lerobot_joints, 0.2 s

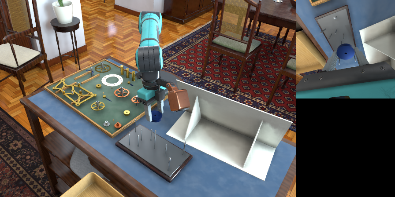R joints -33 31 53 7 89 -48, 813 531 172, 2 17 -99, -99 15 0, 53. Base. Camera 1453 914 820, -66 -43 -61, -57 82 3
{"j1.pos": -33.5, "j2.pos": 31.5, "j3.pos": 53.2, "j4.pos": 7.3, "j5.pos": 88.6, "j6.pos": -47.6, "grip.pos": 48, "forward.pos": 0.0, "left.pos": 0.0, "turn_left.pos": 0.0}

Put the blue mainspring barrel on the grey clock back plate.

{"j1.pos": -35.3, "j2.pos": 39.8, "j3.pos": 40.3, "j4.pos": 8.0, "j5.pos": 92.8, "j6.pos": -50.7, "grip.pos": 39, "forward.pos": 0.0, "left.pos": 0.0, "turn_left.pos": 0.0}
